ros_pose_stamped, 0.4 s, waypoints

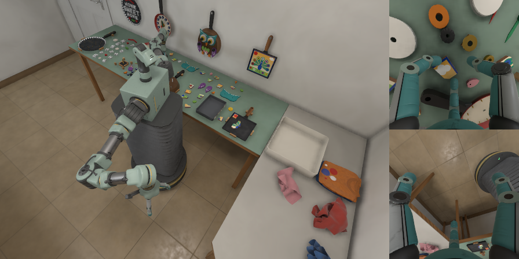R 310 -538 205, 0 0 -100, -31 95 0, 142, tips 0 -82 147, 71 41 147, -71 41 147. L -281 724 28, -17 -22 -96, -60 -75 27, 55, tips 0 36 146, 31 -18 147, -31 -17 147. Base. Camera 551 -760 1128, -16 58 -80, 94 33 5
right_pose: {position: {x: 0.3099, y: -0.5380, z: 0.2052}, orientation: {x: -0.158, y: 0.987, z: 0.001, w: 0.001}}
right_gripper: {position: 0.1421}
right_thumb: {thumb_x: 0.0000, thumb_y: -0.0818, thumb_z: 0.1467}
right_index: {index_x: 0.0707, index_y: 0.0408, index_z: 0.1467}
right_middle: {middle_x: -0.0707, middle_y: 0.0408, middle_z: 0.1467}
left_pose: {position: {x: -0.2810, y: 0.7239, z: 0.0282}, orientation: {x: 0.935, y: -0.325, z: -0.043, w: 0.131}}
left_gripper: {position: 0.0547}
left_thumb: {thumb_x: 0.0000, thumb_y: 0.0355, thumb_z: 0.1465}
left_index: {index_x: 0.0306, index_y: -0.0176, index_z: 0.1469}
left_middle: {middle_x: -0.0306, middle_y: -0.0174, middle_z: 0.1469}
base: {forward: 0.0000, left: 0.0000, turn_left: 0.000}

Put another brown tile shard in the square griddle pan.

right_pose: {position: {x: 0.3103, y: -0.5385, z: 0.2049}, orientation: {x: -0.158, y: 0.987, z: 0.002, w: 0.000}}
right_index: {index_x: 0.0707, index_y: 0.0408, index_z: 0.1468}
right_middle: {middle_x: -0.0707, middle_y: 0.0408, middle_z: 0.1468}
left_pose: {position: {x: -0.2806, y: 0.7236, z: 0.0242}, orientation: {x: 0.935, y: -0.326, z: -0.044, w: 0.131}}
left_gripper: {position: 0.0261}
left_thumb: {thumb_x: 0.0000, thumb_y: 0.0245, thumb_z: 0.1450}
left_index: {index_x: 0.0184, index_y: -0.0102, index_z: 0.1440}
left_middle: {middle_x: -0.0176, middle_y: -0.0104, middle_z: 0.1441}
